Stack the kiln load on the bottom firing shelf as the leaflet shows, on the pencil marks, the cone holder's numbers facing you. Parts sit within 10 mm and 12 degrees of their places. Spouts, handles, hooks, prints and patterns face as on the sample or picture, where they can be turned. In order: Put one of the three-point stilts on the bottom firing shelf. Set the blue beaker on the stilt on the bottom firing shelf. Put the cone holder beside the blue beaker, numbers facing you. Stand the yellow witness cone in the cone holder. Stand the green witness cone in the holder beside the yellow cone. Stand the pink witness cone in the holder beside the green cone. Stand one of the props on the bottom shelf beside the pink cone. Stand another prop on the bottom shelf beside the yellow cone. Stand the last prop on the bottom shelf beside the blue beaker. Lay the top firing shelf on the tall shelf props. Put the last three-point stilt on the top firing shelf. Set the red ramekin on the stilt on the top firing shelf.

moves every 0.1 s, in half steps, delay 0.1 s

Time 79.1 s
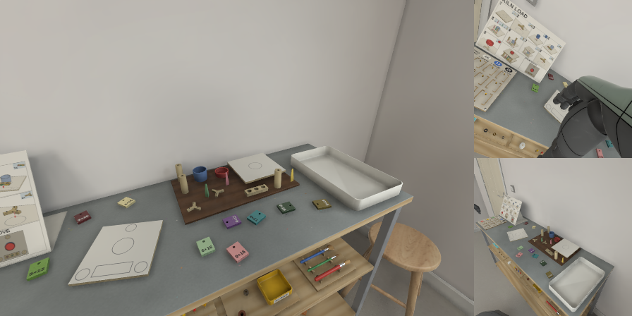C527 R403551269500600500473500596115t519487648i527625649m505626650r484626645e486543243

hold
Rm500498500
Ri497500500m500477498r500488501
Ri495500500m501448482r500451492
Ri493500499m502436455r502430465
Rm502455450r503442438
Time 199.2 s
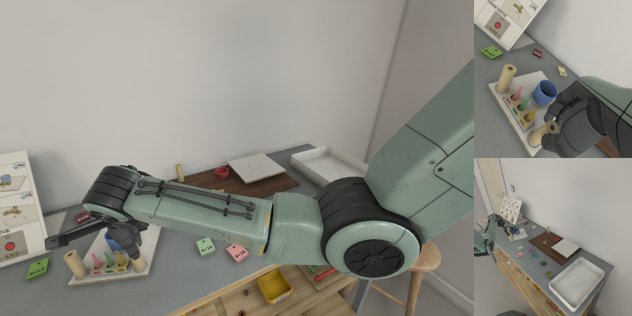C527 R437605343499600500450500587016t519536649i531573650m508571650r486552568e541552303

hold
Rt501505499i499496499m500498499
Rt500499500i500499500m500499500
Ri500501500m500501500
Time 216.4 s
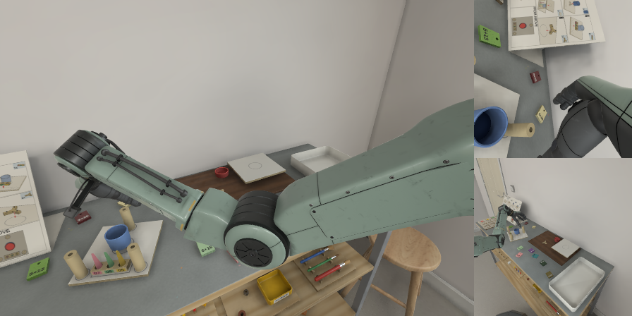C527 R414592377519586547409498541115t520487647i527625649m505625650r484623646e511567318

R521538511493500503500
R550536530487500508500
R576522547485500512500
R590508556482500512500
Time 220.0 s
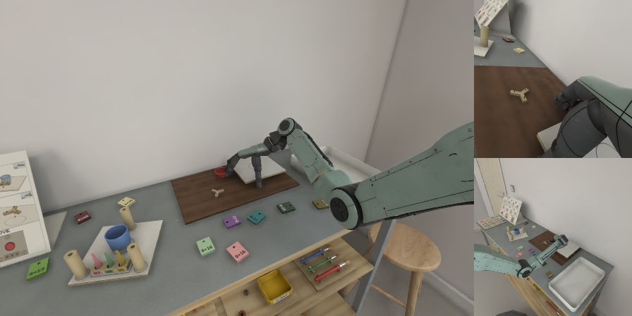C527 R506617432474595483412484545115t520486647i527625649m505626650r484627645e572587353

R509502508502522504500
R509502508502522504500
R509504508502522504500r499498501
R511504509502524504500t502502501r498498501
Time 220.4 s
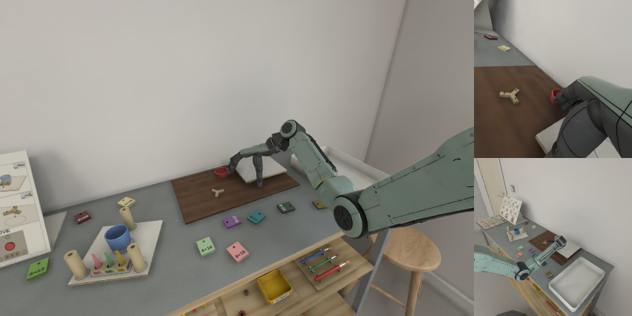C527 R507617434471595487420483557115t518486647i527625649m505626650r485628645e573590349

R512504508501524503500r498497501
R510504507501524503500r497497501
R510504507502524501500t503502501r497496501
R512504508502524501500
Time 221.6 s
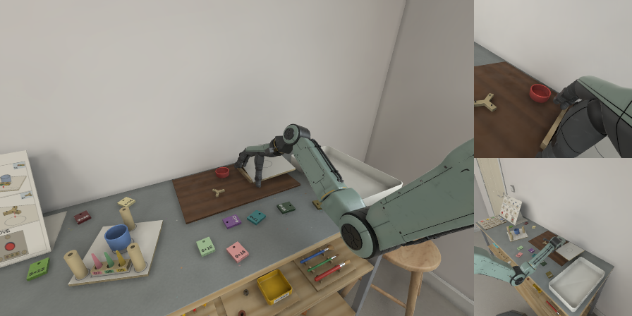C527 R511614438467595498442482579115t522488648i527625649m505626650r482624646e575596340

R501464498r502502499
R500488500
hold
hold
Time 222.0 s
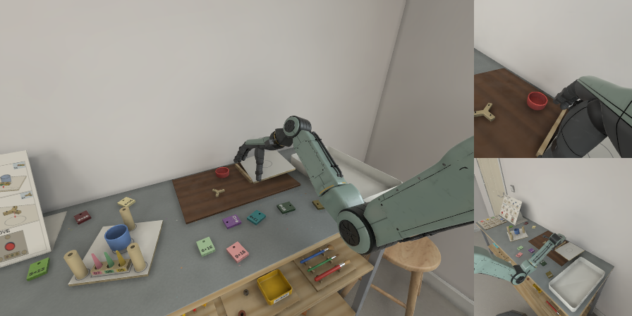C527 R511608438467595498442481579115t520487648i527625649m505626650r484626645e574595342

R518490509501502498500t500505501i500498501m500498500r500498500
R538478522501504496500t500509501i500495501m500495500r500494500
R560478537500506493500t500511501i500492501m500492500r500491500
R576484545499508490500t499511500i500491500m500490500r500490500
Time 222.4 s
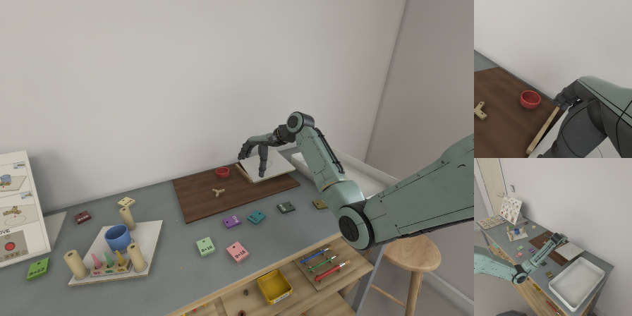C527 R516605441469595499443482581108t520494649i527621650m505622650r484622645e575594344

R583486549499510487500t499510500i500491500m500489500r500490500
R584486550499510487500t500511500i500490500m500489500r500490500
R585488548500508488500t500511500i500490500m500490500r500489500
R584488550500508488500t500511500i500489500m500490500r500489500
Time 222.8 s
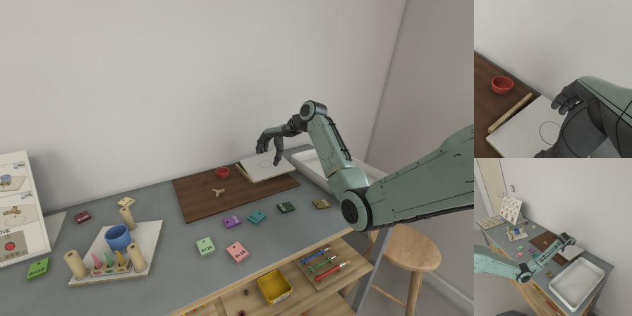C527 R535602452478597500448488584081t520508649i527608650m505608650r484608645e579589352

R583488549499508487500t500510500i500490500m500489500r500489500
R583488549499508487500t500509500i500490500m500489500r500489500
R583488549500510488500t500508500i500489500m500489500r500489500
R584488550500510488500t500508500i500489500m500490500r500494500
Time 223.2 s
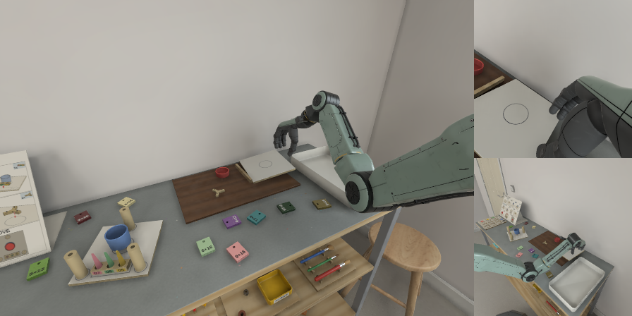C527 R554600463486599501452493588055t519520649i527595650m505595650r484594645e584583360

R584488550499508487500t501507499i500495499m500497499r500495500
R583490549499508487500t500498500i500499500m500499500r500499500
R579496547499508490500t500499500i500499500m500498500r500497500
R571502541499506490500t500505499i500496500m500498500
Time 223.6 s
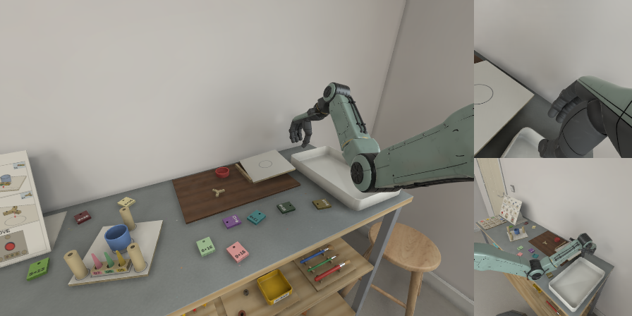C527 R573598475495600500458498591044t520525649i527588650m506589650r484588645e590575369

R548516529501506491500t501522495i500488497m500494498
R525528516502504494500t500501500i500499500m500499500
R510524507i500503501
hold
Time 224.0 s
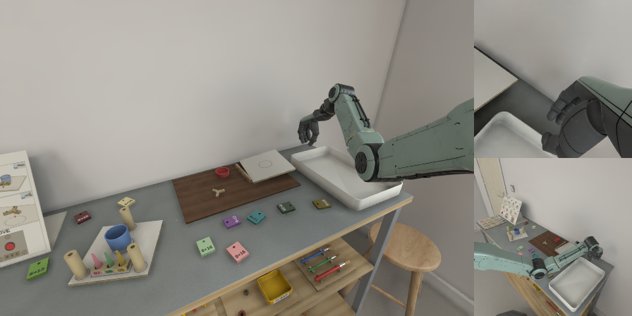C527 R583602480500600499461501592030t520534647i527582649m506585649r484586645e594571373

Ri500502500
hold
Rt500499500
hold
R498510499t500503500i500497500m500497500r500497500
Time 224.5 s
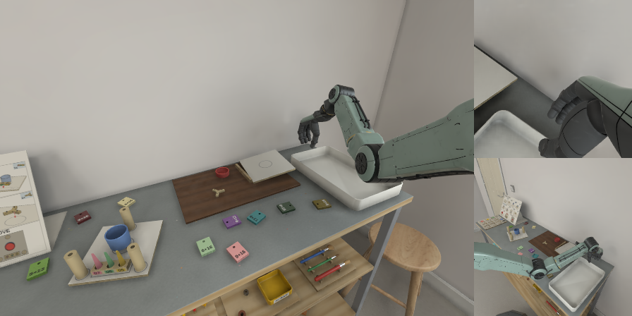C527 R583602480500600500461500592039t520527648i527585650m505586650r484586645e594571373

R498526499t500507500i500493500m500493500r500493500
R498540499t500510500i500491500m500490500r500491500
R499542502t500502500i500499500m500499500r500494500
R500540500t501515496i500492498m500496498r500494500
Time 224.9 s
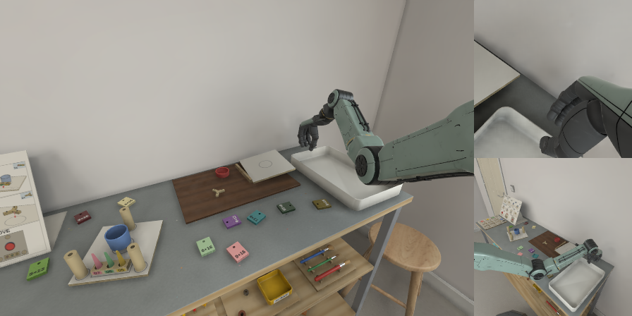C527 R583608480500600500461500592026t520533648i527579650m506579650r484580645e594572372

R500532500t499500500i500498500m500497500r500499500
R500522500t500501501i500497501r500498500
Rt500496502i500501501m500500501
Rt502514496i500492497m500497498
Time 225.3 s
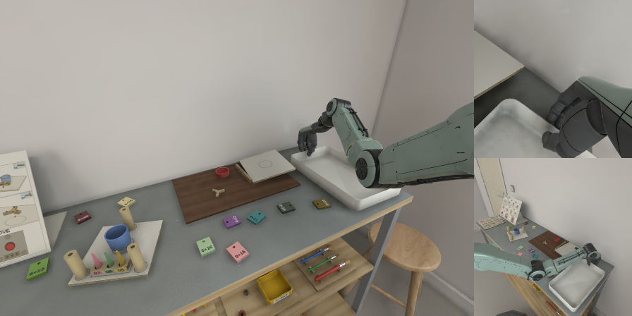C527 R583615480500600500461500592018t519538648i527575650m506575650r484576645e594574370

Rt500501500i500499500m500499500
Rt500506498i500496499m500498499
Rt500501500i500499500m500499500r500495500
Rt500505499i500497499
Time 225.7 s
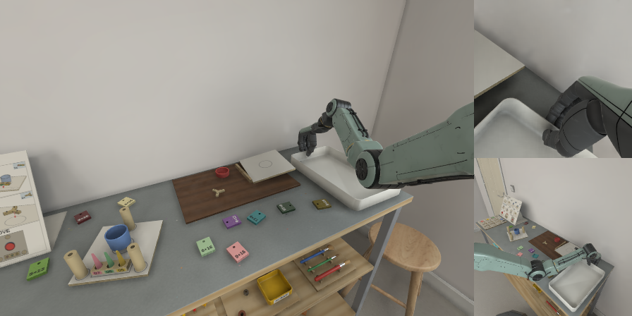C527 R583615480500600500461500592011t520543647i527572649m506574649r484575645e594574370

Rt499494502i500503501m500501501r500499500
Ri500500501m500498501r500499500
Rm500497501r500496500
Ri500497501m500496501
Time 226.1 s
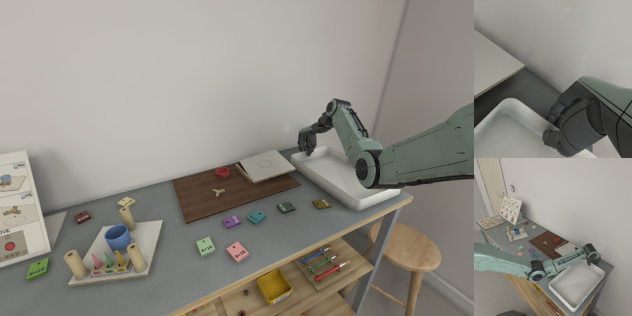C527 R583615480500600500461500592012t519541648i527572649m506573650r484571645e594574370

Ri500497500m500495500r500495500
Ri500496500m500495500r500495500
Ri500495500m500494500
Ri500496500m500495500r500500499
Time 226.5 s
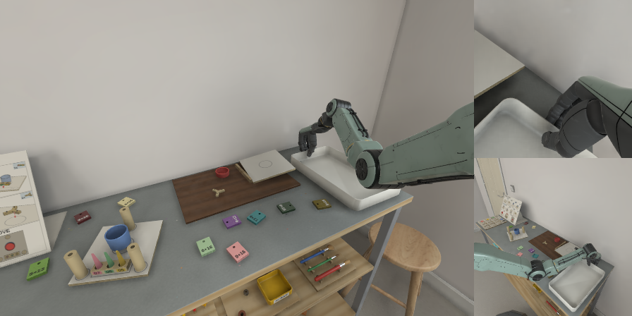C527 R583615480500600500461500592009t519539649i527568650m506567650r484565646e594574370

Rt500501500i500498500m500499500r500499500
Rt501506499i500499499m500499499
Rt501509498i500497498m500499498r500499500
Rt501511497i500495498m500497498r500498499
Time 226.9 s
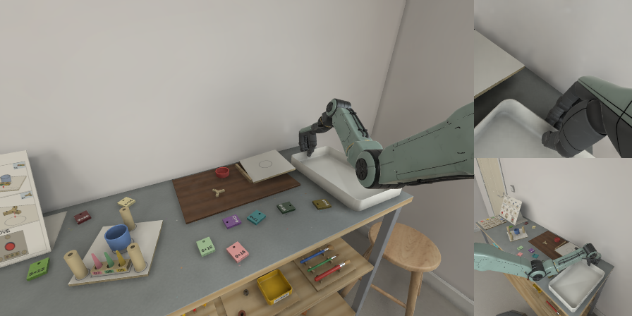C527 R583615480500600500461500592004t519541648i527564650m506564650r484564646e594574370

hold
hold
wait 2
R503500499500502500500
R506500502500504500500
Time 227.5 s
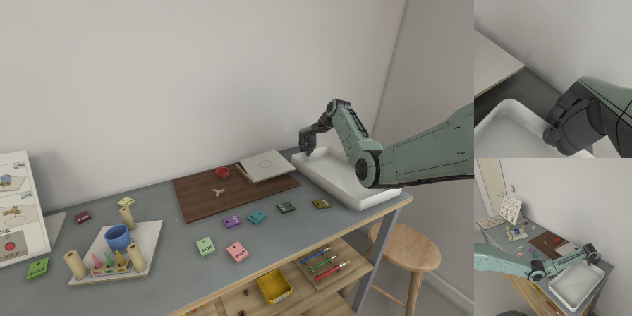C527 R583615480500600500461500592000t520545648i527563649m505563649r484563645e594574370

R511498505500504500500
R514498504500506500500
R514500504500508500500
R514500504500506500500
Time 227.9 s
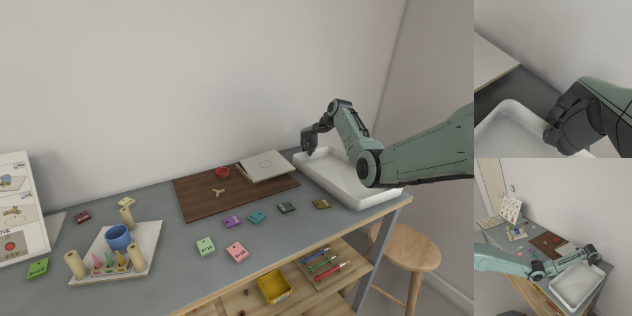C527 R585615481500600500465500594000t520544648i527563649m505563649r484563645e594573370

R512498503500506500500
R511500502
R506500502
hold
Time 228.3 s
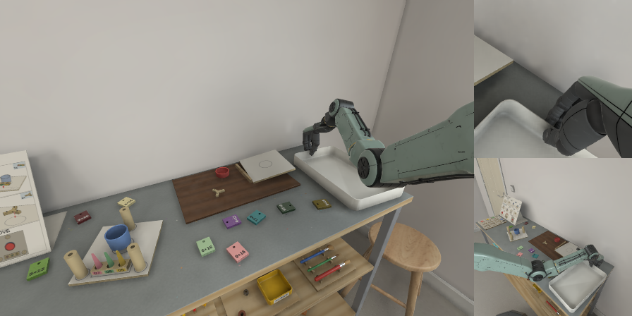C527 R588615482500600500468500595000t520544648i527563649m505563649r484563645e595573371

R500500500500502500500
hold
hold
R504498501501502498500
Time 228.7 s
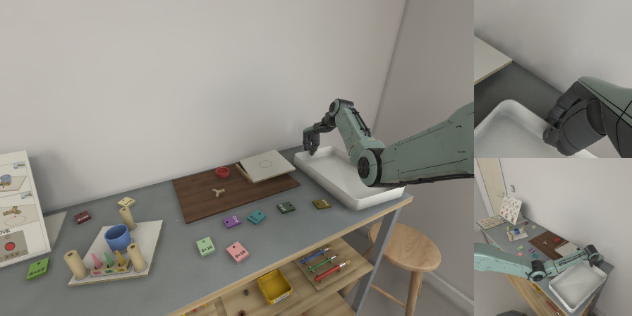C527 R588615482500600500468500595000t520544648i527563649m505563649r484563645e595573371

R511498502500506500500
R518500505500508500500
R523500508500510500500
R526498507500512500500
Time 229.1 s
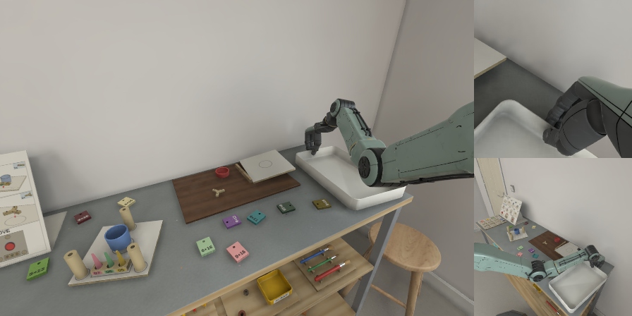C527 R591615483500600500473500596000t520544648i527563649m505563649r484563645e596573371

R526498507500512500500
R526500507500512500500
R527500506501514498500
R527498503501514498500
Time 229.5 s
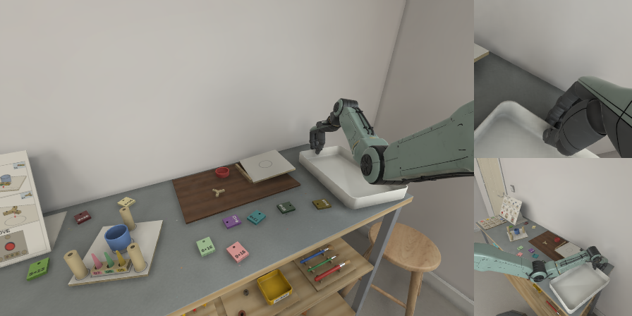C527 R597615485500600500482500598000t520544648i527562649m505563649r484564645e597572372

R524498504500512500500
R521500504500508500500
R517500504500506500500
R511498502500506500500
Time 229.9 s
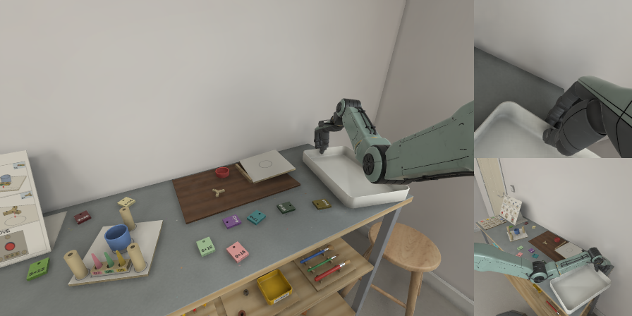C527 R602615485500600500489500599000t520544648i527562649m505563649r484564645e599572372

R507500500
R503500499500502500500
hold
hold
Rt500504499i500498500m500499500r500499499
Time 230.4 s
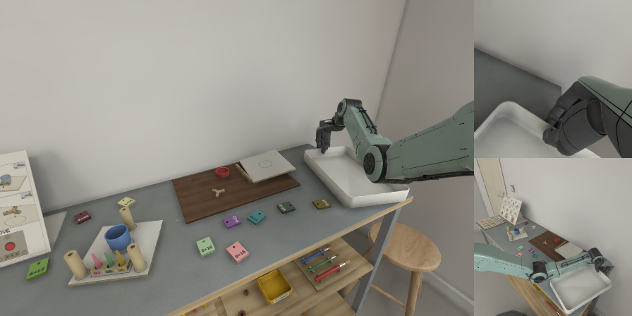C527 R603615486500600500492500600000t520544648i527562649m505563649r484564645e599571372

Rt501500500i500500501m500499500r500500501
Rt500499500i500501500m500501500r500501500
R500500500r500501500
Rt500499500i500501499m500502500r500501499
Ri500502500m500502500r500502500
Rt500495500i500506500m500505500r500505500
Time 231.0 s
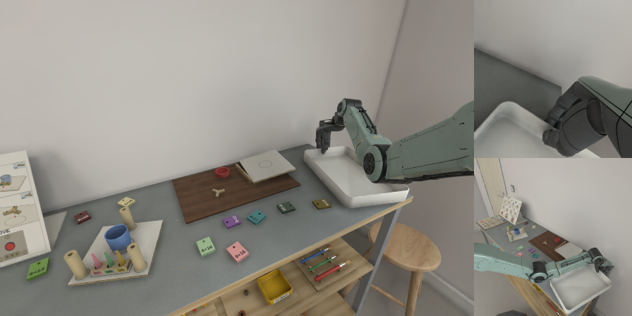C527 R603615486500600500492500600002t520542648i527563649m505565649r484565645e599571372

Rt500491500i500512500m500511500r500510500
Rt500488500i500514500m500514500r500514500
Rt500488501i500515501m500514501r500515500
hold
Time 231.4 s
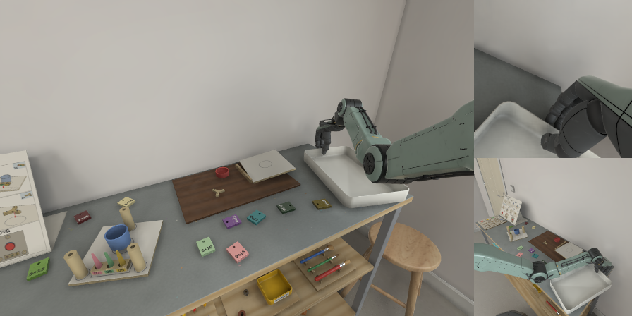C527 R603615486500600500492500600022t519534648i527575649m505575649r484575645e599571372

Rt500496500m500505500
Rt501500500
Rt500501500
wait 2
R500492500
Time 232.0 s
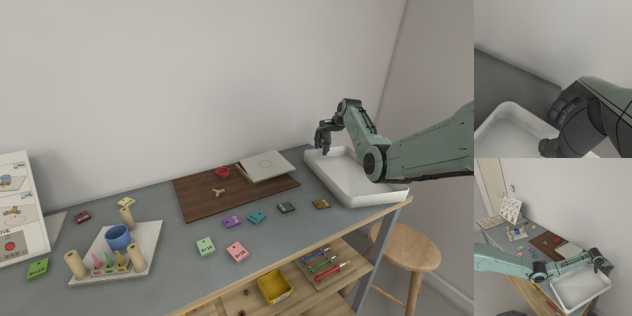C527 R603615486500600500492500600038t520527649i527584650m505585650r484585645e599571372

R500482500
R500470500
R500464500
R494464498496508499500
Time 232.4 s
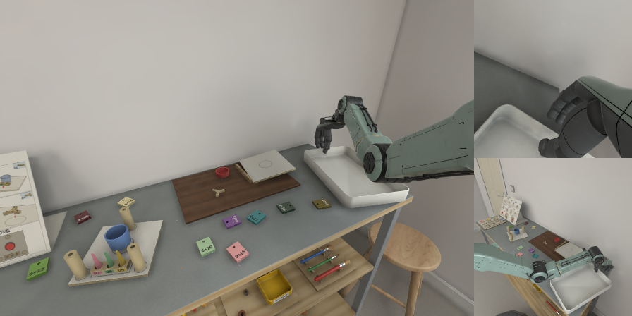C527 R603611486500600500492500600038t520527649i527584650m505585650r484585645e599571372

R482468495489518498500
R468472494484526499500
R464478493483530501500
R463482490482532502500
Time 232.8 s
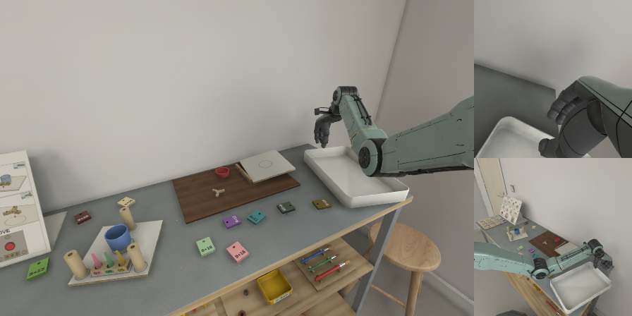C527 R600604484500600493504507600038t519527649i527584650m505585650r484585645e596567375

R466484490482532502500
R465484491481530504500
R463486490482530505500
R463486490482532505500
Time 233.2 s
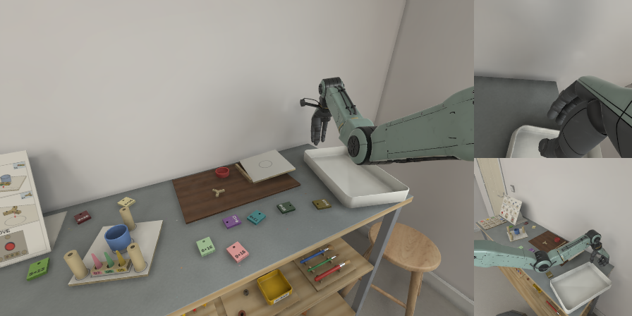C527 R591600482494598480528521594038t519527649i527584650m505585650r484585645e590560381

R463486490483532508500
R466484490483530508500
R465486487485530509500
R465486487485532509500
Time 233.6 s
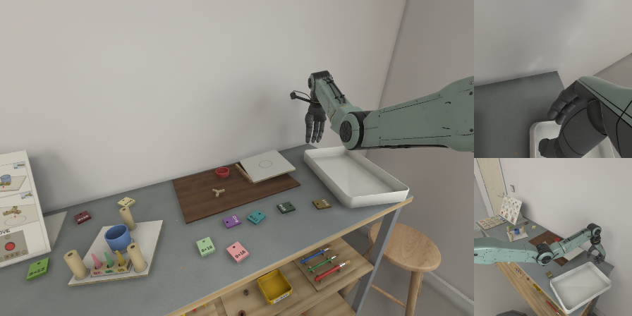C527 R583597479482594470548535581038t519527649i527584650m505585650r484585645e585551386

R465486487485532512500
R464486489487530513500
R467488488487530513500
R467486488488532514500
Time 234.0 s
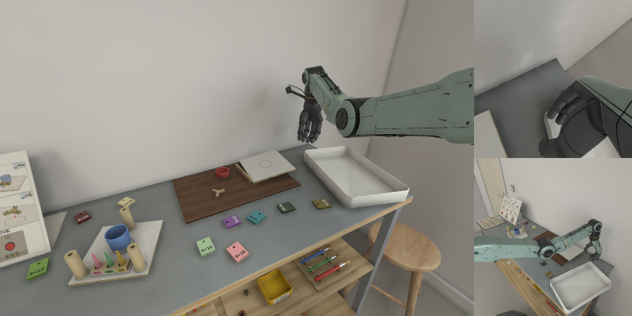C527 R574594476467588466562547562038t519527649i527584650m505585650r484585645e583544389

R465488487487532516500
R465492484489530517500
R465494484490530515500
R465502484492532516500
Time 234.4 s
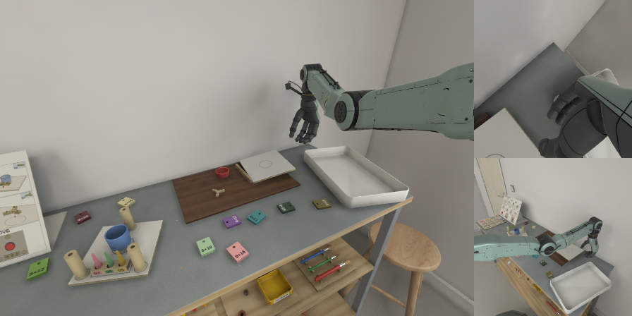C527 R566591473449580469569560542038t519527649i527584650m505585650r484585645e582541390

R467510485494532517500
R472522484494530517500
R479530489492530519500
R488540490495530518500
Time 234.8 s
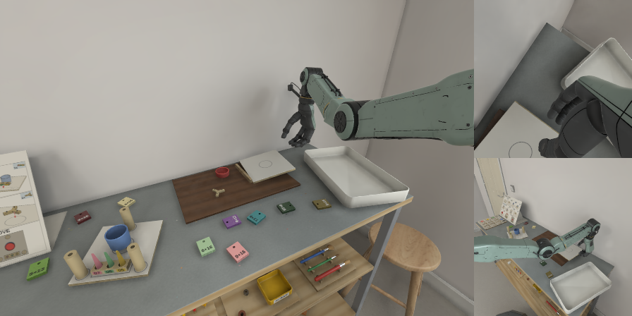C527 R558593470433572480568570521038t519527649i527584650m505585650r484585645e582548387

R495544492496528517500
R498546496498522513500
R500546500
R503536499
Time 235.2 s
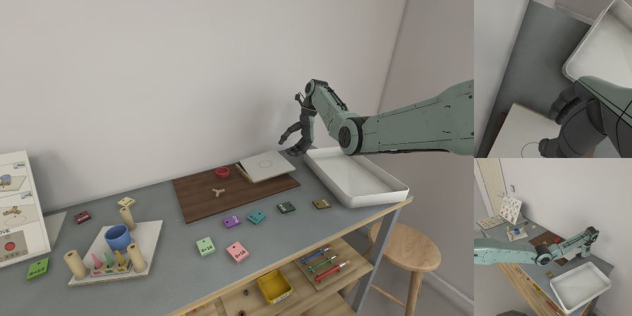C527 R555602469422562493562578505038t519527649i527584650m505585650r484585645e585557383

R501516498
hold
R500498500
hold
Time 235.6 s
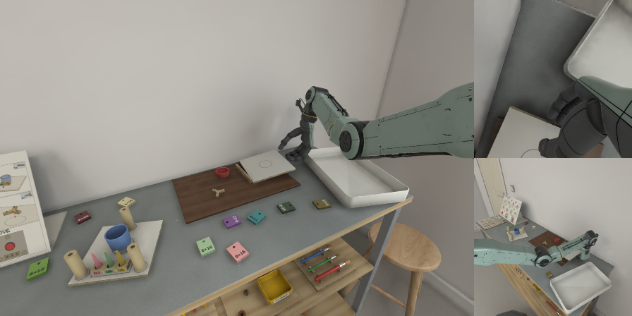C527 R555607469421562494561579505038t519527649i527584650m505585650r484585645e585558382

Re501504503
Re501510503
R500498500e501516503
Re499520504
